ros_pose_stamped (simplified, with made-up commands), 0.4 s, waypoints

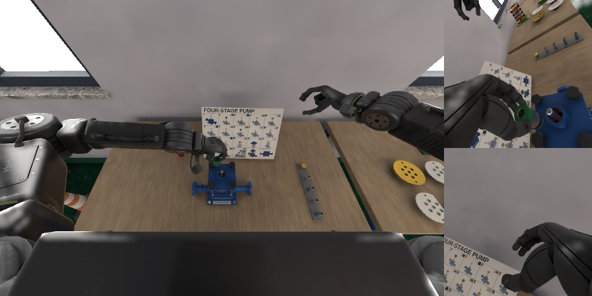R 517 -283 1243, 30 50 -82, 94 0 34, 38, tips 13 14 104, 20 65 105, 5 64 105, -8 34 55, -17 33 50. L 380 17 1114, 0 0 -100, -50 87 0, 21, tips 13 -21 104, 21 -55 106, 5 -55 105, -8 -36 47, -18 -35 43. Base. Head 0 57. Camera 123 -1 1589, 54 0 -84, 0 -100 0
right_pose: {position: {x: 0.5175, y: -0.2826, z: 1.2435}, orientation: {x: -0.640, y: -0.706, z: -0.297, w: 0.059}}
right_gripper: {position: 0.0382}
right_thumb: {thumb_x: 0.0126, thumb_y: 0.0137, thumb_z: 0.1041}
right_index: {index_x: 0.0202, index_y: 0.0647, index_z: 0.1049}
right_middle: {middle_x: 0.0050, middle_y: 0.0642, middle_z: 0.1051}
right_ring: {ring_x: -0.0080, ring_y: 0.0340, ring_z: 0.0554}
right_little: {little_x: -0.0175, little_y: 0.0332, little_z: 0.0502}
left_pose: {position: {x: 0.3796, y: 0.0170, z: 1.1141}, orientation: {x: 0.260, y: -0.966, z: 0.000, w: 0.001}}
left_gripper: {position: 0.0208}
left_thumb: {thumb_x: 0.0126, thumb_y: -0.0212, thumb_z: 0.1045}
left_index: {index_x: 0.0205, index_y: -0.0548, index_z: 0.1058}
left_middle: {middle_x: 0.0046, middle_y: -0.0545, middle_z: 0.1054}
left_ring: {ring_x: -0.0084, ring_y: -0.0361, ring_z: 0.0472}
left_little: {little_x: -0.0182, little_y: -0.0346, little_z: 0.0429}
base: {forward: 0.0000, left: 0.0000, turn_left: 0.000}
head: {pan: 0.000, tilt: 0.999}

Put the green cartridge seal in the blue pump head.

right_pose: {position: {x: 0.5175, y: -0.2829, z: 1.2433}, orientation: {x: -0.640, y: -0.706, z: -0.297, w: 0.059}}
right_gripper: {position: 0.0384}
right_thumb: {thumb_x: 0.0127, thumb_y: 0.0135, thumb_z: 0.1041}
right_index: {index_x: 0.0201, index_y: 0.0649, index_z: 0.1049}
right_middle: {middle_x: 0.0049, middle_y: 0.0642, middle_z: 0.1050}
right_ring: {ring_x: -0.0080, ring_y: 0.0348, ring_z: 0.0551}
right_little: {little_x: -0.0173, little_y: 0.0332, little_z: 0.0503}
left_pose: {position: {x: 0.3657, y: 0.0063, z: 1.1121}, orientation: {x: 0.260, y: -0.966, z: 0.013, w: 0.001}}
left_gripper: {position: 0.0050}
left_thumb: {thumb_x: 0.0156, thumb_y: -0.0403, thumb_z: 0.0985}
left_index: {index_x: 0.0184, index_y: -0.0428, index_z: 0.1018}
left_middle: {middle_x: 0.0046, middle_y: -0.0464, middle_z: 0.1014}
left_ring: {ring_x: -0.0083, ring_y: -0.0361, ring_z: 0.0472}
left_little: {little_x: -0.0180, little_y: -0.0346, little_z: 0.0429}
base: {forward: 0.0000, left: 0.0001, turn_left: 0.000}
